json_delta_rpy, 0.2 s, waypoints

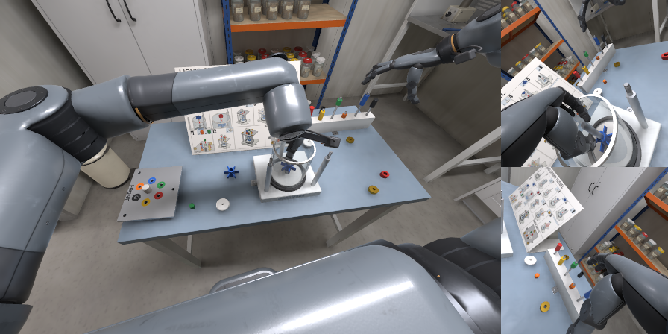R 518 -583 219, 0 1 -100, 91 41 0, 96, tips 17 -31 110, 31 124 111, 6 125 112, -20 124 109. L 420 -222 152, -1 -2 -100, -82 58 -1, 14, tips 16 -24 123, 25 -65 125, 6 -45 64, -14 -42 56. Base. Head -15 54. Camera 121 -19 533, 57 -15 -81, -26 -97 0

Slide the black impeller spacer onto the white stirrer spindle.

{"right": {"position": {"x": -0.2, "y": 0.1, "z": -0.1}, "thumb": {"thumb_x": 0.2, "thumb_y": 0.3, "thumb_z": 0.4}, "index": {"index_x": -0.3, "index_y": 0.1, "index_z": 0.0}, "middle": {"middle_x": 0.0, "middle_y": 0.7, "middle_z": 0.3}, "ring": {"ring_x": 0.1, "ring_y": -0.3, "ring_z": 0.0}}, "left": {"position": {"x": 0.4, "y": 0.7, "z": 36.8}, "rotation": {"roll": 0.0, "pitch": 0.1, "yaw": -0.1}, "thumb": {"thumb_x": 0.0, "thumb_y": -1.0, "thumb_z": 0.0}, "index": {"index_x": -0.1, "index_y": -1.4, "index_z": -0.1}, "middle": {"middle_x": 0.0, "middle_y": 1.0, "middle_z": 7.0}, "ring": {"ring_x": 0.0, "ring_y": 1.0, "ring_z": 5.0}}}
